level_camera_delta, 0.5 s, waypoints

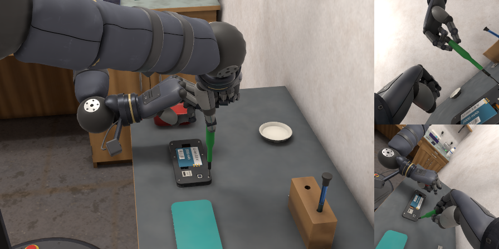R 38 470 711, 6 100 5, -1 -5 100, 1, tips 13 38 124, 15 62 125, 7 45 62, -10 43 56, -21 40 52. L 37 527 832, 85 49 20, -51 86 5, 0, tips 21 -44 81, 17 -48 124, 6 -44 74, -10 -40 66, -23 -38 60. Base. Camera 1489, 0 56 83, 100 1 0

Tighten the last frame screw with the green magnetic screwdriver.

R499501500500506500499t503518493i503480493m500500501r499499500l501500500 L501500500t500500500i500500501m500500501r500500500l500500500 B500500500
